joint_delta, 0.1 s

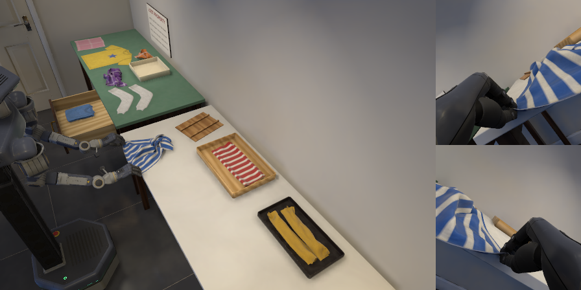R joints 79 -36 -56 83 -68 24 32, 528 -90 813, 74 0 -67, 67 0 74, 0, tips 15 39 125, 21 51 126, 4 49 125, -13 47 122, -28 49 109. L joints 91 32 -129 87 -88 -36 122, 527 208 814, 74 1 -67, -67 0 -74, 0, tips 15 -37 126, 22 -50 125, 4 -49 126, -12 -47 122, -28 -49 110. Torso joints 595. Base. Camera 293 -1436 2159, 38 65 -66, 87 -50 0

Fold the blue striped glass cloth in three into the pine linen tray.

R477510483531480454540500t502521492i499488495m501495497r500501500l500500500 L494514510532563508446500t502478491i498512495m500507496r500499500l501500500 B500500500
